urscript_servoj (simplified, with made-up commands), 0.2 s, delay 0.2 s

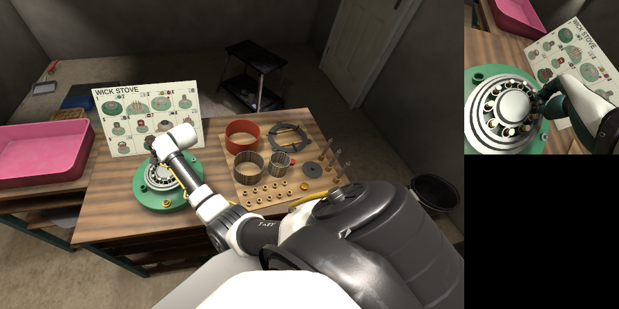R joints 25 -5 77 1 -61 -12, 596 -176 121, 8 -2 -100, 98 19 7, 0, tips 15 40 124, 24 55 126, 7 54 125, -10 43 56, -22 42 51. Torso joints 459. Base. Head -39 52. Camera 51 -50 775, 48 -39 -79, -62 -78 0
servoj([0.4317, -0.0900, 1.3383, 0.0109, -1.0560, -0.2014])
rq_move(255)
set_thumb([0.015, 0.040, 0.124])
set_index([0.024, 0.055, 0.126])
set_middle([0.007, 0.054, 0.125])
set_ring([-0.010, 0.043, 0.056])
set_little([-0.022, 0.042, 0.051])
set_torso([0.459])
set_base([0.000, 0.000, 0.0000])
set_head([-0.6736, 0.9011])

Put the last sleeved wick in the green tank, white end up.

servoj([0.4297, -0.0879, 1.3104, 0.0128, -1.0263, -0.2026])
set_thumb([0.017, 0.046, 0.122])
set_index([0.022, 0.048, 0.123])
set_middle([0.007, 0.052, 0.124])
set_ring([-0.010, 0.043, 0.055])
set_base([0.000, 0.000, 0.0002])
set_head([-0.6726, 0.9012])
